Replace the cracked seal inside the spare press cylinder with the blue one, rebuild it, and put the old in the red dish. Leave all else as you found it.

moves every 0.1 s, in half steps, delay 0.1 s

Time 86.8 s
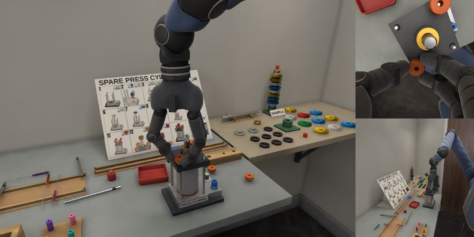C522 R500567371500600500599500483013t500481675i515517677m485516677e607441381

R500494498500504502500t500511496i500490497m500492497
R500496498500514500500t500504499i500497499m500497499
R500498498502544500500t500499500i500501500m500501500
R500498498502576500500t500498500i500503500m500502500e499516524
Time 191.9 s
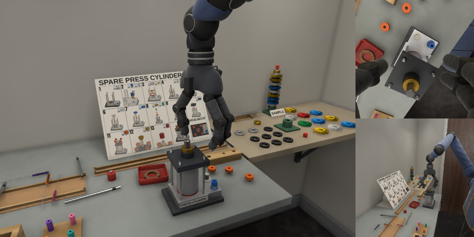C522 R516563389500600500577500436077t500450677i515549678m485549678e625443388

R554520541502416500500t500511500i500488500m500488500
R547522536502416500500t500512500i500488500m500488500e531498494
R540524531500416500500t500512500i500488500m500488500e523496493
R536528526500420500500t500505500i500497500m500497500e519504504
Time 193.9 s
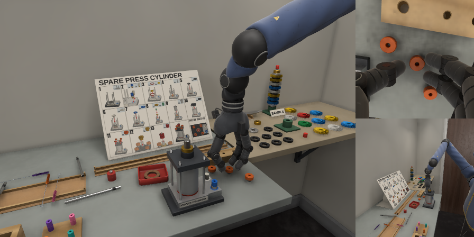C522 R539599408500600500590500544027t500475676i515524678m485524678e637460408

Rt500511500i500489500m500488500
Rt500503499i500498499m500497499
Rt500501500i500498500m500498500
Rt500503499i500497499m500498499
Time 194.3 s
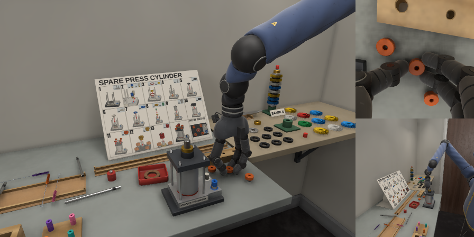C522 R539601409500600500590500544016t500480677i515520678m485518678e637462409

Rt500510497i500492498m500493498
Rt500514495i500489497m500489497
Rt500513495i500489496
Ri500488496
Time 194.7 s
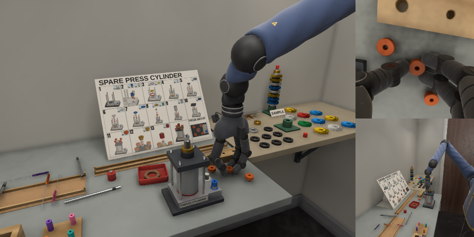C522 R539601409500600500590500544013t500482676i515519678m485516677e637462409

hold
hold
R500484498t500512495
R498468498e508486485
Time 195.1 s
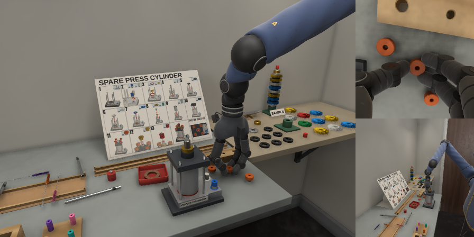C522 R539601408500600500590500544012t500482676i515519678m485515677e637462409

R497444496e514474472
R495424495e520470465
R487408490t500513495i500487495e515466458
R472398484i500486495m500492497e502462453
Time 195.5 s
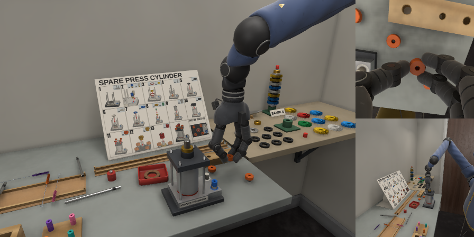C522 R539588408500600500590500544012t500482676i515519678m485515677e640456403

R454400472e482462456
R438412462t500514495e463466461
R425430453e445472467
R417442450e436476472
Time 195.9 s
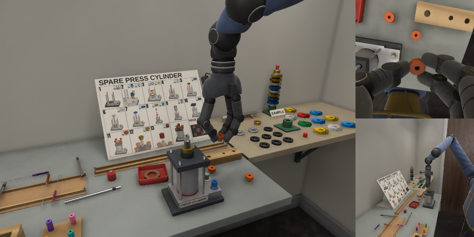C522 R528568402500600500590500544012t500482676i515519678m485515677e637447393

R423452454
R436462460
R454472470
R469482480
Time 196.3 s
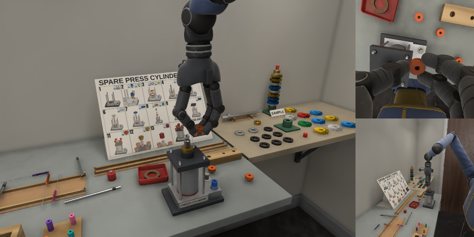C522 R513558392500600500590500544012t500482676i515519678m485515677e624443387

R485490490
R495496495
hold
hold
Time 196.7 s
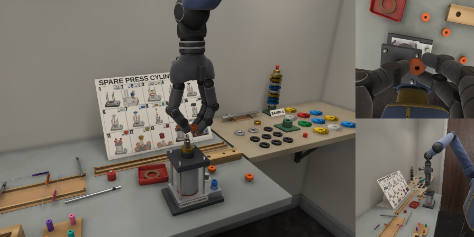C522 R510557391500600500590500544012t500482676i515519678m485515677e621442386

R500508498
R500520498
R500530498
R499534496
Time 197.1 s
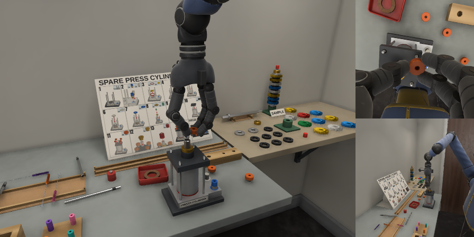C522 R510560391500600500590500544012t500482676i515519678m485515677e620443387

R499530496
R499520496
R500514498e495504505
R498510498500504500500
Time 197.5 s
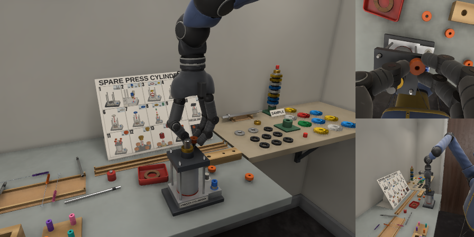C522 R510566391500600500590500544012t500482676i515519678m485515677e619445391

R498506498500532500500
R498500498500562500500
R498500500502574500500e499516522
R498500500502576500500
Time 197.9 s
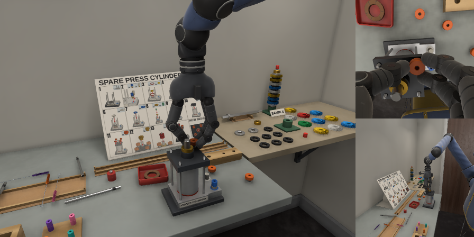C522 R510567391500600500599500515012t500482676i515518678m485515677e618447393

R498500498500576500500
R498500500500576500500e501518522
R500500500500576500500
R500498498500570500500
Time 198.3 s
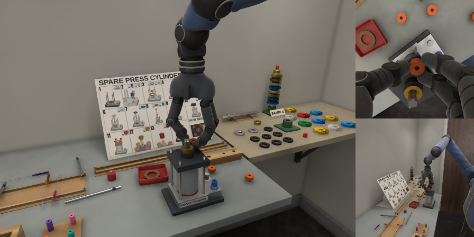C522 R510567391500600500591500459012t500482676i515518678m485515677e618451397

R500496498500544500500
R500492498
hold
hold
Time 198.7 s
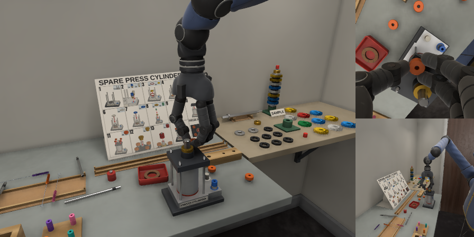C522 R510567392500600500577500436012t500482676i515518678m485515677e619453400

R500494498502498500500t500511495i500490496m500494498
R499496496502490500500t500504499i500497499m500498500e497494492
R499496496500470500500t500499500i500501500m500501500
R501496496500448500500t500498500i500502500m500502500
R503498496500436500500t500497500i500503500m500504500e502486484
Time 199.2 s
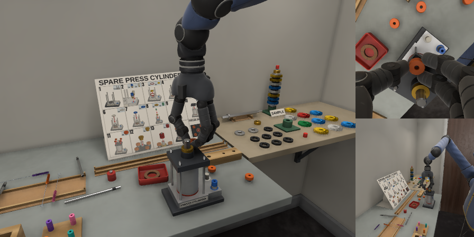C522 R510567391500600500583500445014t500480677i515520678m485515678e618452399

R508498497500438500500t500496500i500504500m500505500
R531498508500460500500t500495499m500508500
R552500523t500496499
R525500537
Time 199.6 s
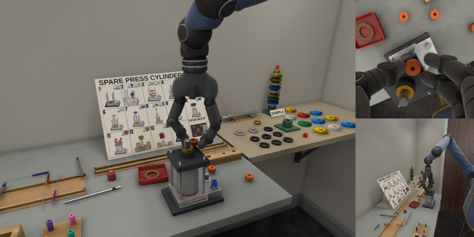C522 R513567392500600500599500483028t500471678i515523678m485520678e622449396

R485502538t500508498e478504505
R455502514t500506499e451500496
R449498482t500502500
R466496456
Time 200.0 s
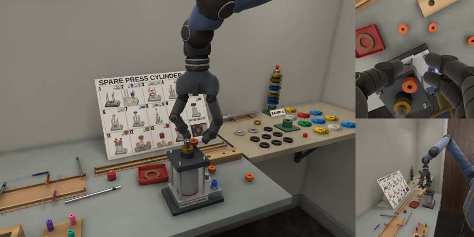C522 R512567399500600500599500483029t500473676i515524678m485525678e620450397

R488496441
R512500450m500491499
R531498474
R538498511m500499500
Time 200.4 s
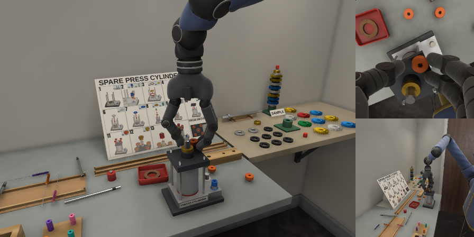C522 R509567389500600501599500483030t500474676i515526679m485526678e617449396

R537498537e539504507
R532500532t500505499
R526500515t500511498
R499500520t500513498
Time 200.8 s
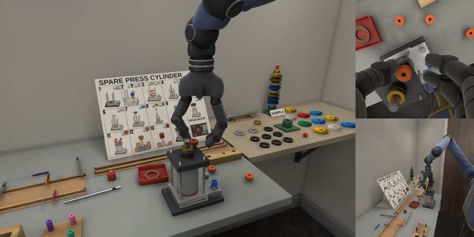C522 R516567394499600500599501483037t500465678i515525678m485524678e625450397

R472500530t500514497
R453500514t500506499
R452500484t500499500
R468498456t500496501e466496490
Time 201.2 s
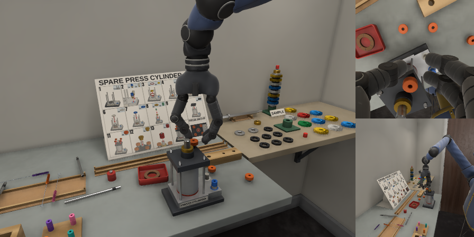C522 R512567399500600500599500483024t500478676i515525678m485525678e621451398

R488498441e489494489
R511498448m500492499
R531498474m500496499
R538498511m500499500
